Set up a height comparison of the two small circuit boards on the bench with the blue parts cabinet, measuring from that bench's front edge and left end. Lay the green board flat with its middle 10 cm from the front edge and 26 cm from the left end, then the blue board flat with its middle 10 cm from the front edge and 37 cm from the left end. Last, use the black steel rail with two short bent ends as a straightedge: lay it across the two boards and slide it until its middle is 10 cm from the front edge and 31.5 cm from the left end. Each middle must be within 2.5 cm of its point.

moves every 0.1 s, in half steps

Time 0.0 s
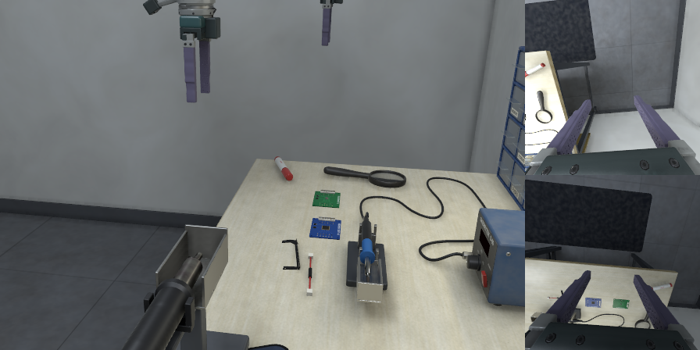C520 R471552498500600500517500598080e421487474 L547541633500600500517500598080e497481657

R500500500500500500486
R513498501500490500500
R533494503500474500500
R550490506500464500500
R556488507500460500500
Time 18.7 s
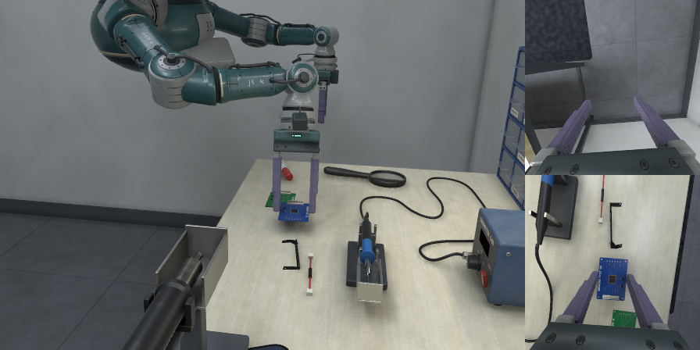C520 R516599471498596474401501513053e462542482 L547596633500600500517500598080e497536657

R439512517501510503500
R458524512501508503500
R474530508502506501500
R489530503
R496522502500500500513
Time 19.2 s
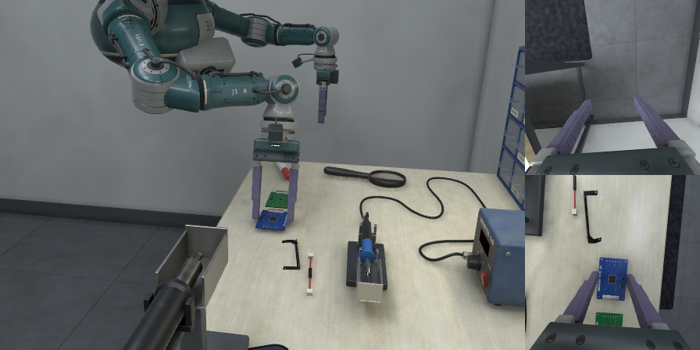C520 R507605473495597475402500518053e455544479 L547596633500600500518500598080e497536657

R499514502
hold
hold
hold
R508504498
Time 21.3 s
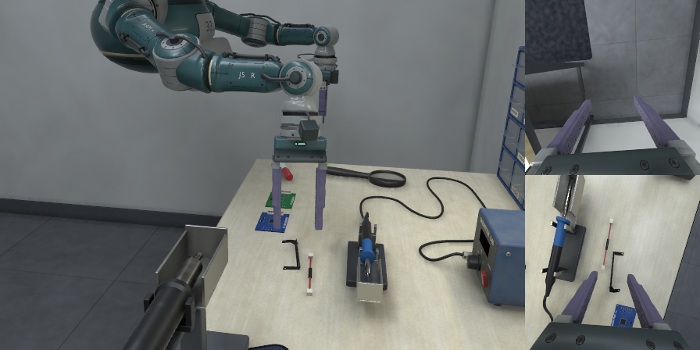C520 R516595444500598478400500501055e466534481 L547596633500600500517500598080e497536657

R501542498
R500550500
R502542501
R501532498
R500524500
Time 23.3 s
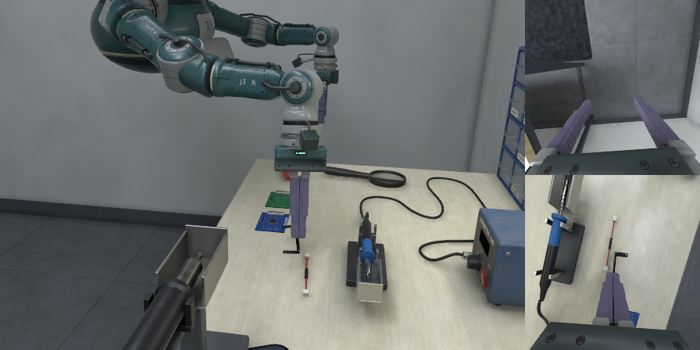C520 R516598444500598478400500501000e467535482 L547596633500600500517500598080e497536657

hold
R500500500500500500524
hold
hold
hold
hold
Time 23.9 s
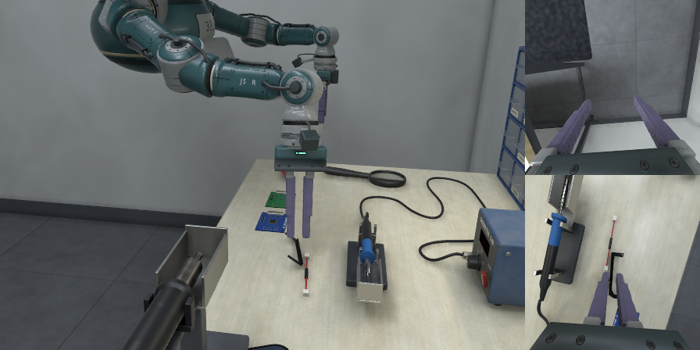C520 R516598444500598478400500501017e467535482 L547596633500600500517500598080e497536657

hold
hold
hold
R499508502
R497522501500504500500
R496532502
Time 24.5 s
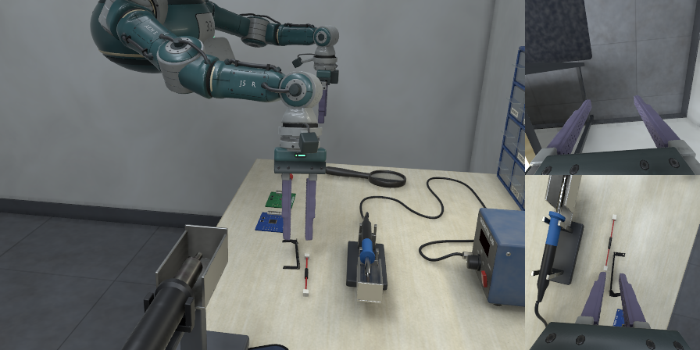C520 R516600444500598478400500502024e467535482 L547596633500600500517500598080e497536657

R497530501
R500524500
R500520500
R500512500
R500506500
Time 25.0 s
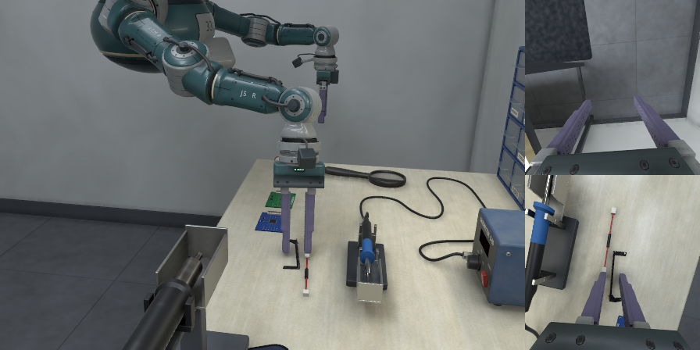C520 R516605444500598478400500503024e469537484 L547596633500600500517500598080e497536657

hold
R499506502500500500476
hold
hold
hold
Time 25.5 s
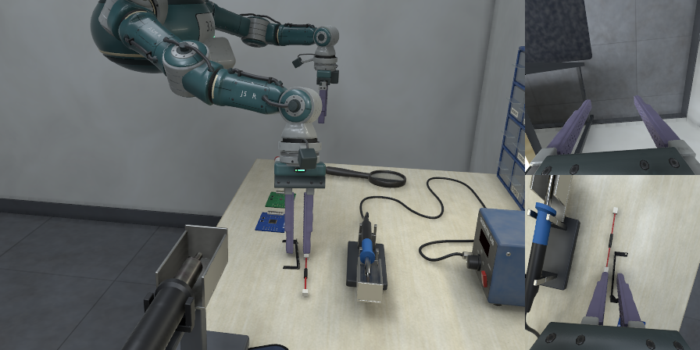C520 R517606444500598478400501503011e469537484 L547596632500600500517500598080e497536657

R495506501
hold
R494504503
R494494503
R495480501
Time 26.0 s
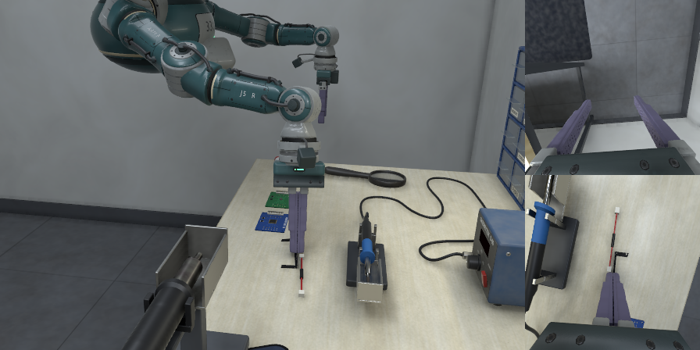C520 R516605444500598478400500503000e468537484 L547596633500600500517500598080e497536657

R498464499
R503460499
R500472500
hold
hold
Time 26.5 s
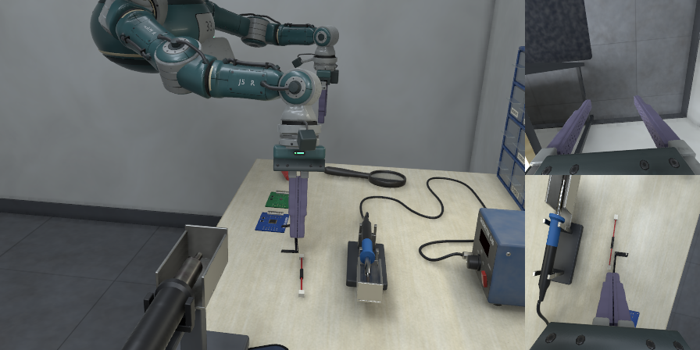C520 R516599444500598478400500503000e466535481 L547596633500600500517500598080e497536657

hold
R500500500500500500524
hold
hold
hold
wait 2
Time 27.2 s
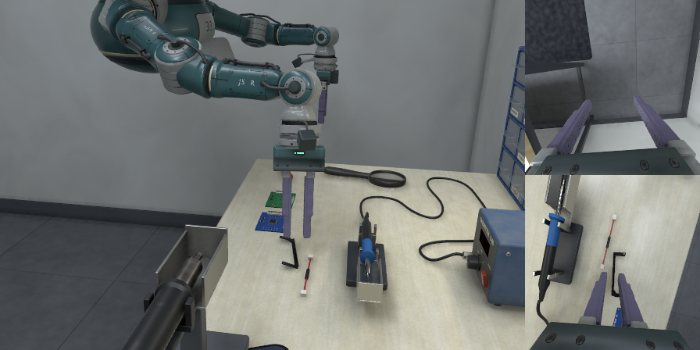C520 R516599444500598478400500503023e466535481 L547596633500600500517500598080e497536657

hold
hold
R500504500
R499514502500504500500
R497526501499506502500
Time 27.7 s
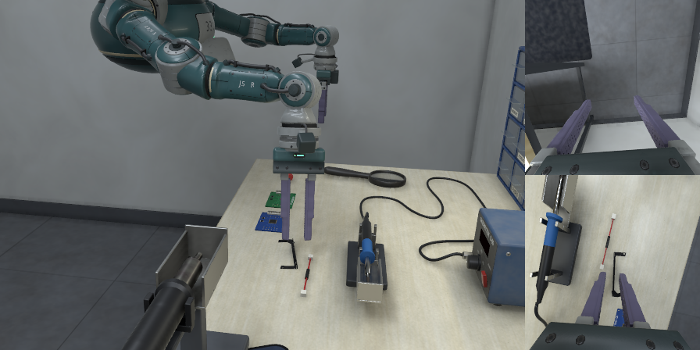C520 R516600444499598478400500505024e467536482 L547596633500600500517500598080e497536657

R497532501
R499530502500502500500
R499522502
R500516500
hold
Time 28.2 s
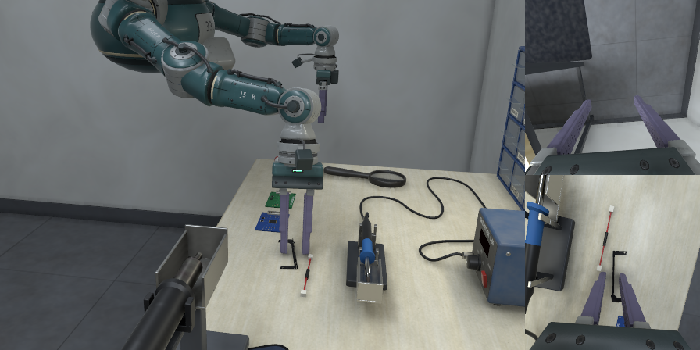C520 R515606444499598478400500506024e468537484 L547596633500600500517500598080e497536657

hold
hold
R500502500500500500476
hold
hold
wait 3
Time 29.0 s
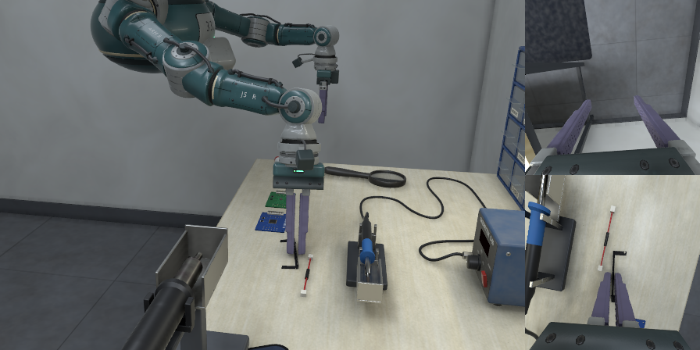C520 R516606444499598478400500506007e469537484 L547596633500600500517500598080e497536657

hold
hold
R500496500
R500484500
R500468500
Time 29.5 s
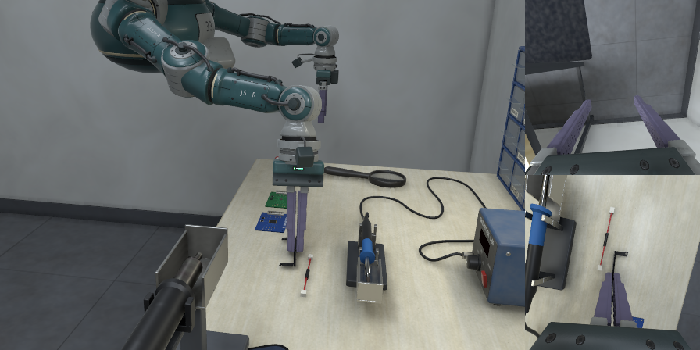C520 R515604444499598478400500506002e469537484 L547596633500600500517500598080e497536657

R500460500
R500466500
R500482500
hold
hold
hold
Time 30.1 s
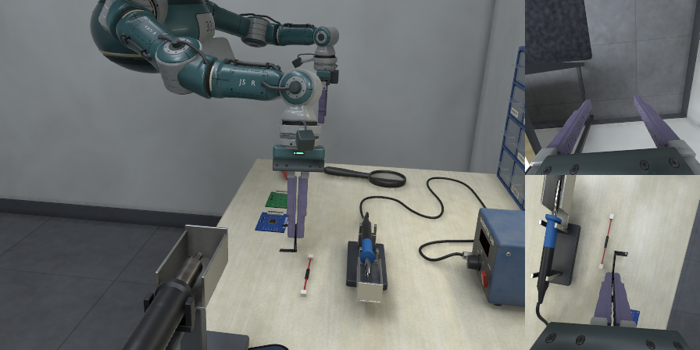C520 R515599444499598478400500506002e467535482 L547596633500600500517500598080e497536657

R496500526498502499500
R491498555497504501500
R480498581496506502500
R479498592496506502500e464514486
R479500599496508500500
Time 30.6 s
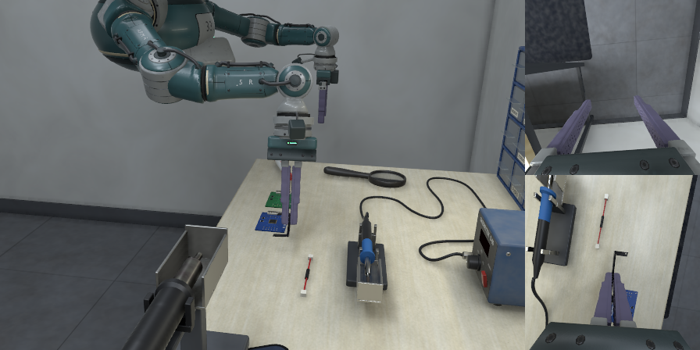C520 R513598456498597476400500509002e459539478 L547596633500600500517500598080e497536657

R480500602497508501500
R480498597496508502500
R482500589496508502500
R484504579
R486510568497506501500
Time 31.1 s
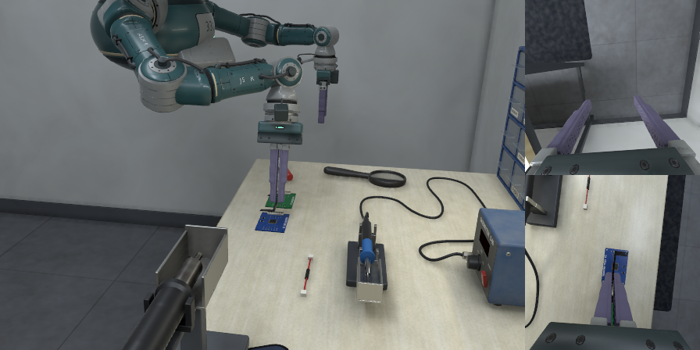C520 R509598479496596472401500515002e458544480 L547596633500600500518500598080e497536657

R490520549
R494528534
R497530517
R499524506500502500510
R500514500
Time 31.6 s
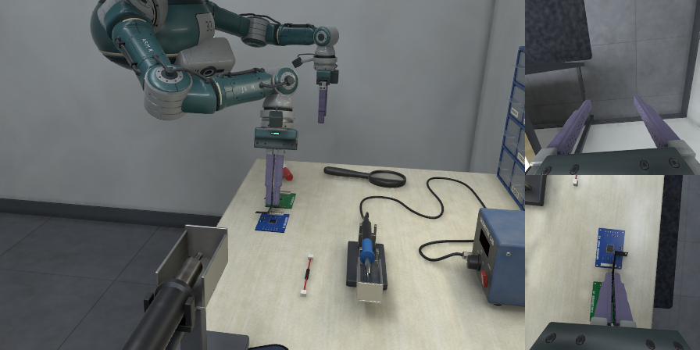C520 R507604489495595471402500517002e459548483 L547596633500600500517500598080e497536657

R501504498500500500500
hold
hold
R500500500
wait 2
R502504501
R504506500
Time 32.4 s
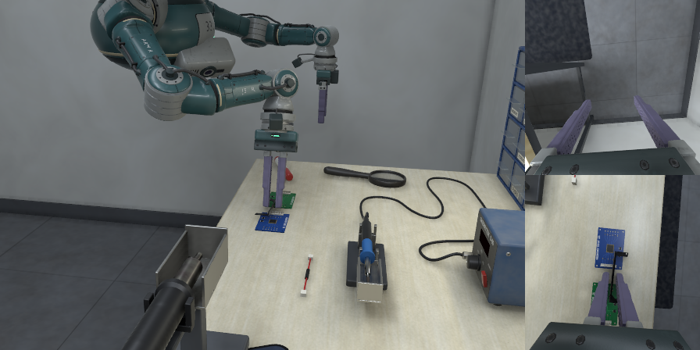C520 R507605488495595471402500517012e459548484 L547596633500600500517500598080e497536657

R510506499
R518502497
R521500496
R521500496
R518500497
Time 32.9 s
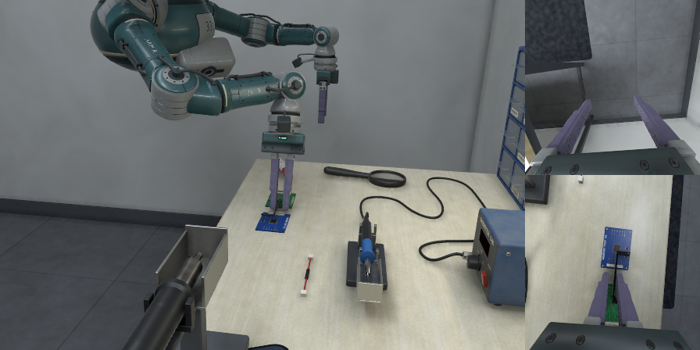C520 R510606488495595471402500517012e462548486 L547596633500600500517500598080e497536657

R515500497
R510500499
hold
hold
hold
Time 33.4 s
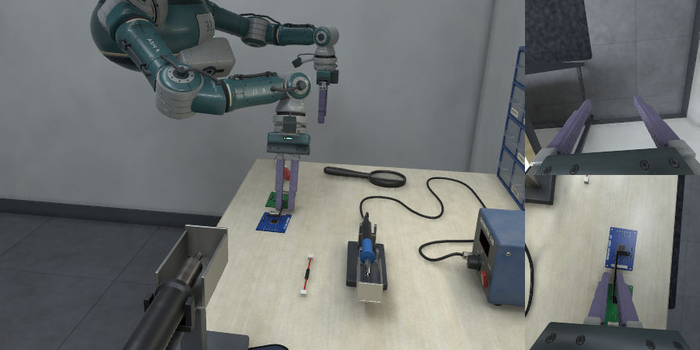C520 R513606487495595471402500517012e464548487 L547596633500600500517500598080e497536657

hold
R497498501500500500540
R495492501500500500540
R493474500500500500540
R495450501503500499540
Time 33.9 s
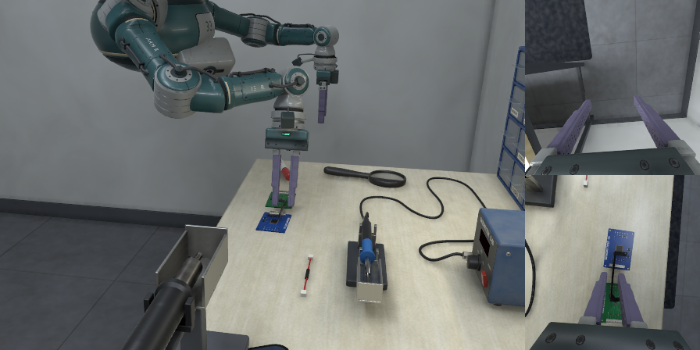C520 R512602488495595471402500517024e463547486 L547596633500600500517500598080e497536657

R486424504505500499540e494460471
R471412506510500499540e486440457
R458418508512500500540e474436453
R454436510512500500533e470444459
R467466509
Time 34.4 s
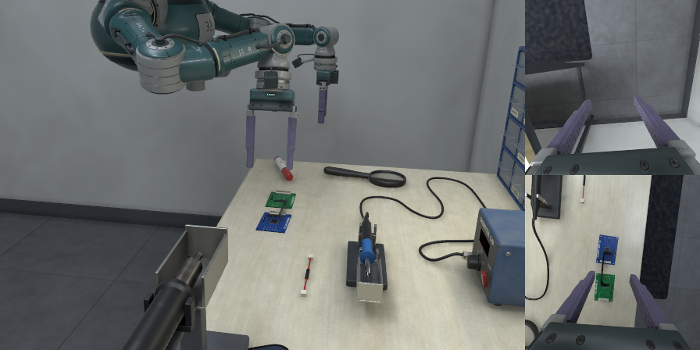C520 R504584490497597478401501517069e459535477 L547596633500600500517500598080e497536657

R484486504
hold
hold
hold
hold
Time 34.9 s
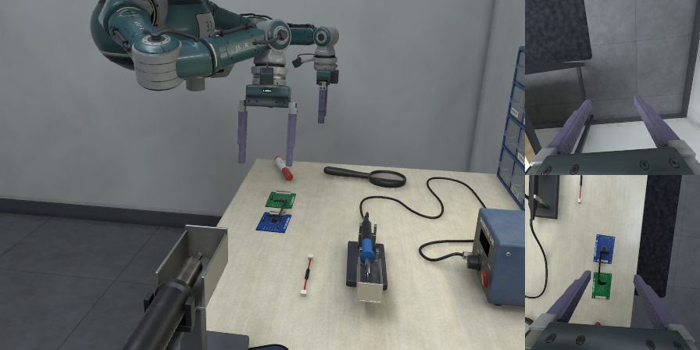C520 R503583490496598479401500517079e458533475 L547596633500600500517500598080e497536657

hold
hold
hold
hold
hold
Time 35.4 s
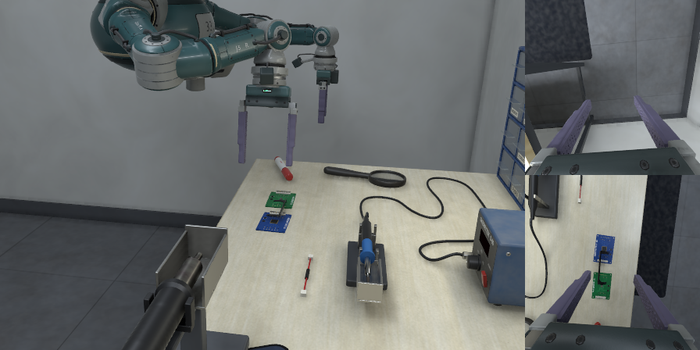C520 R503583490496598479401500517079e458533475 L547596633500600500517500598080e497536657

done
